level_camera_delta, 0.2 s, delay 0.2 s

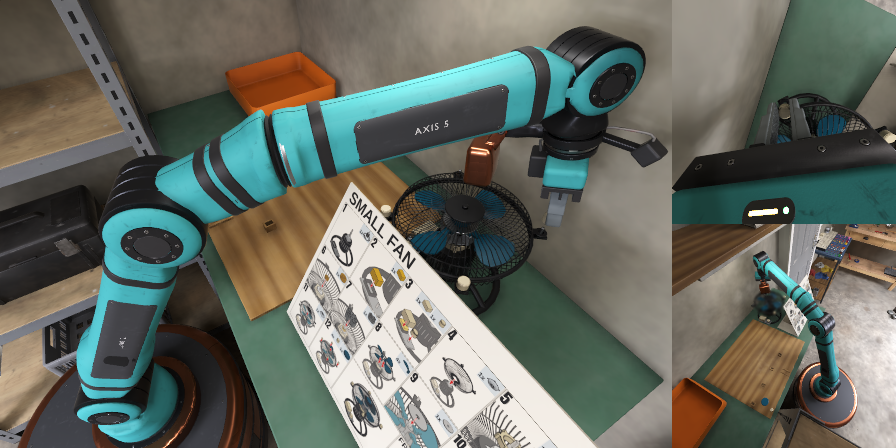R 324 431 394, 19 98 -10, -45 0 -89, 17. Base. Camera 637, -3 74 67, 100 5 0

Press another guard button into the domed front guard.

R501509500501499500483 B500500500
